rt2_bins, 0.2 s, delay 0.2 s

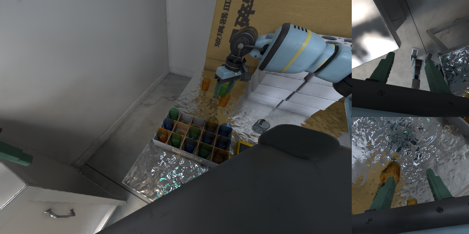R 495 -412 121, 1 1 -100, 5 100 1, 57. L 419 257 221, -1 1 -100, 2 -100 -1, 57. Base. Head -26 52. Camera 203 -33 475, 56 -27 -79, -43 -90 0

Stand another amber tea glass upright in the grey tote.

0 130 118 122 128 128 128 122 128 128 128 128 128 128 123 128 128 128 128 128
